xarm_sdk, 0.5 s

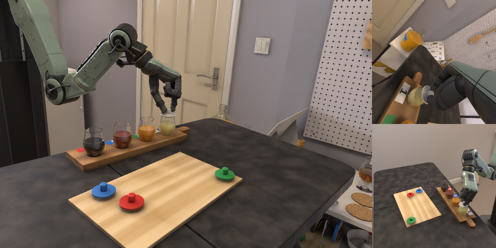R 621 189 1045, 35 -7 -93, 34 94 5, 5, tips 19 38 148, 22 71 150, 8 54 78, -13 51 69. Camera 1181 -499 1293, -54 77 -32, 80 59 7
arm.set_servo_cartesian([621.2, 189.2, 1045.0, 176.8, 20.5, 158.9])
arm.set_gripper_position(38)
arm.move_thumb(19.3, 38.4, 148.5)
arm.move_index(21.5, 71.5, 150.4)
arm.move_middle(8.1, 53.7, 78.2)
arm.move_ring(-13.3, 51.3, 69.2)

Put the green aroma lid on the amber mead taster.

arm.set_servo_cartesian([621.4, 188.2, 1052.8, 176.8, 20.6, 158.4])
arm.set_gripper_position(128)
arm.move_thumb(19.4, 31.0, 148.5)
arm.move_index(20.5, 80.8, 150.1)
arm.move_middle(8.2, 52.8, 82.4)
arm.move_ring(-13.3, 48.7, 78.5)
